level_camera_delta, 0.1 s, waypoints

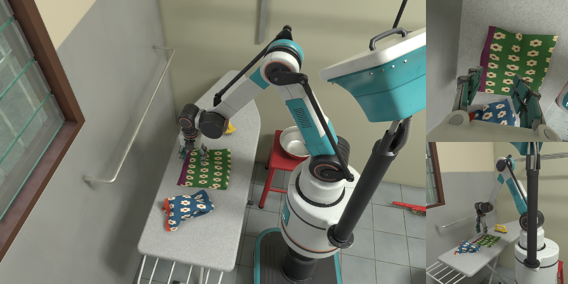R -117 1246 954, 0 100 0, 98 0 -19, 70. Camera 2213, -2 77 64, 100 3 0

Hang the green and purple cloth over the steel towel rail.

R499514500500500500500
